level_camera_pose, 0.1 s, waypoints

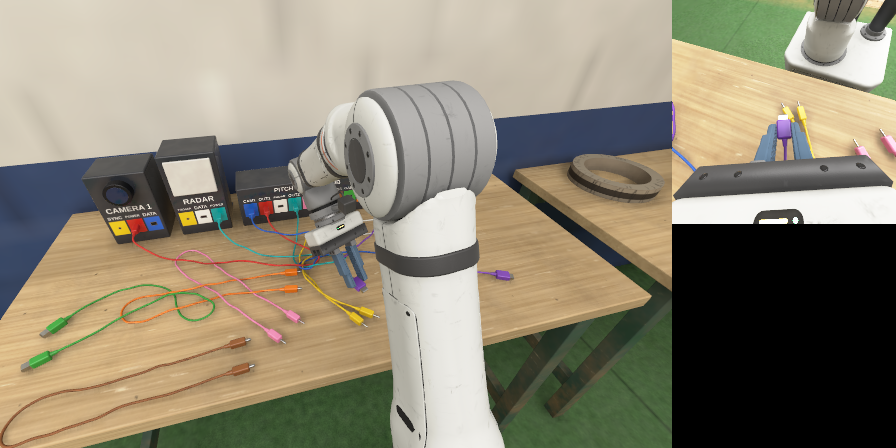R 39 468 431, 39 78 -49, -78 0 -63, 20. Base. Head -12 38. Camera 530, 0 61 79, 100 0 0
R510617358539578451422500437020 B500500500 E500500

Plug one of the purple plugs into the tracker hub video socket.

R507604367556578471454499411001 E504502
